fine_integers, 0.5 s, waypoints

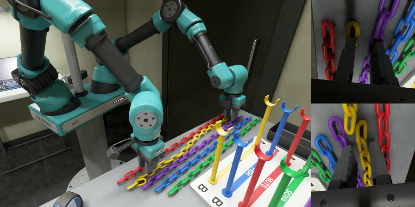R 626 -211 847, -1 -1 -100, -97 25 0, 21. L 752 244 830, 13 -3 -99, 96 -25 13, 23. Camera 872 -516 1272, -51 72 -48, 82 58 0
62559,-21148,84741,19212,-24750,15,2135,75240,24425,82983,24025,18576,1243,2303

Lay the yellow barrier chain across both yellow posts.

62692,-20684,83349,19218,-24748,12,2135,74295,24607,83180,24836,19207,-6,2265
